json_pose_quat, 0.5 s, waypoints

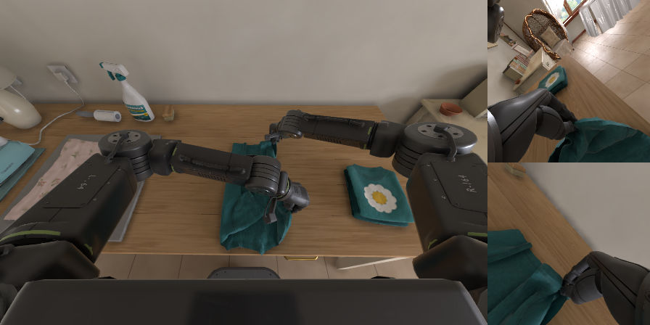R 617 -122 863, 0 0 -100, 98 19 0, 0, tips 12 35 104, 18 43 105, 3 41 105, -11 38 102, -24 40 92. L 313 -141 906, 0 0 -100, -6 100 0, 0, tips 10 -37 103, 19 -41 105, 3 -43 107, -11 -38 103, -23 -40 91. Base. Head 0 54. Camera 127 -1 1403, 58 0 -81, 0 -100 0
{"right": {"position": [0.617, -0.122, 0.863], "rotation": [0.001, 0.635, 0.772, 0.001], "gripper": 0.000, "thumb": [0.012, 0.035, 0.104], "index": [0.018, 0.043, 0.105], "middle": [0.003, 0.041, 0.105], "ring": [-0.011, 0.038, 0.102], "little": [-0.024, 0.040, 0.092]}, "left": {"position": [0.313, -0.141, 0.906], "rotation": [0.001, 0.031, -1.000, 0.000], "gripper": 0.000, "thumb": [0.010, -0.037, 0.103], "index": [0.019, -0.041, 0.105], "middle": [0.003, -0.043, 0.107], "ring": [-0.011, -0.038, 0.103], "little": [-0.023, -0.040, 0.091]}, "base": [0.000, 0.000, 0.000], "head": [-0.001, 0.950]}

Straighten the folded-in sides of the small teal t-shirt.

{"right": {"position": [0.618, -0.121, 0.853], "thumb": [0.017, 0.067, 0.084], "index": [0.016, 0.023, 0.095], "middle": [0.004, 0.031, 0.100], "ring": [-0.011, 0.039, 0.102]}, "left": {"position": [0.313, -0.126, 0.894], "rotation": [-0.003, 0.036, -0.999, 0.018], "thumb": [0.018, -0.069, 0.083], "index": [0.016, -0.020, 0.094], "middle": [0.004, -0.031, 0.099]}}
